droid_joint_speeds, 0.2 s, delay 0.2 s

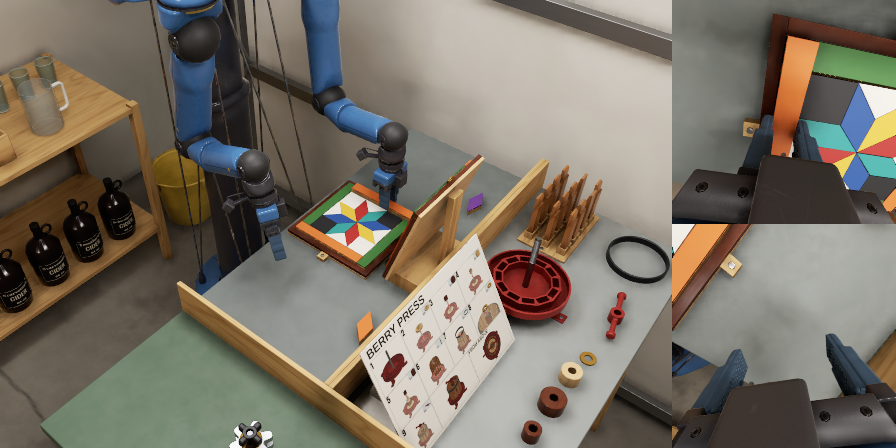R joints 12 -22 138 2 -99 -63, 344 -263 113, 30 -3 -95, 75 -61 25, 94. L joints -18 1 107 0 -108 18, 419 105 48, 0 0 -100, 0 -100 0, 26. Torso joints 744. Base. Camera 1226 -1112 1349, -46 56 -69, 77 64 0

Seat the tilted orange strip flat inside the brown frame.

[0.00, 0.00, 0.00, 0.00, 0.00, 0.00, 0.00, 0.00, -0.01, -0.05, 0.00, 0.05, 0.00, 1.00, 0.000, 0.000, 0.000, 0.00]
